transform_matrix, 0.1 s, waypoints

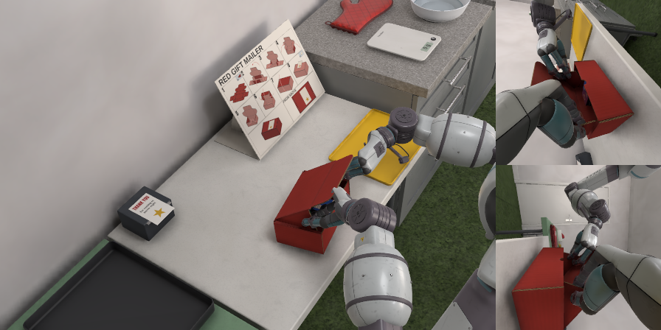R 591 -119 129, 70 57 -43, -38 81 44, 0, tips 22 37 152, 30 57 153, 6 55 152. L 569 49 130, 75 30 -59, -36 93 3, 3, tips 21 -39 153, 29 -55 152, 7 -69 150. Base. Camera 22 942 1338, 46 -56 -69, -81 -58 -8
right matrix: -0.599 -0.384 0.703 0.591 0.142 0.813 0.565 -0.119 -0.788 0.439 -0.432 0.129; gripper: 0.000; thumb: 0.022 0.037 0.152; index: 0.030 0.057 0.153; middle: 0.006 0.055 0.152
left matrix: -0.559 -0.356 0.749 0.569 -0.189 0.934 0.303 0.049 -0.807 0.028 -0.590 0.130; gripper: 0.003; thumb: 0.021 -0.039 0.153; index: 0.029 -0.055 0.152; middle: 0.007 -0.069 0.150
base: 0.000 0.000 0.000

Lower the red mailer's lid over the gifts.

right matrix: -0.607 -0.398 0.688 0.582 0.141 0.798 0.586 -0.115 -0.782 0.452 -0.429 0.125; thumb: 0.026 0.070 0.140; index: 0.028 0.036 0.142; middle: 0.007 0.049 0.148
left matrix: -0.580 -0.378 0.722 0.565 -0.210 0.925 0.317 0.046 -0.787 0.032 -0.616 0.130; gripper: 0.000; thumb: 0.030 -0.073 0.138; index: 0.028 -0.034 0.140; middle: 0.006 -0.073 0.152
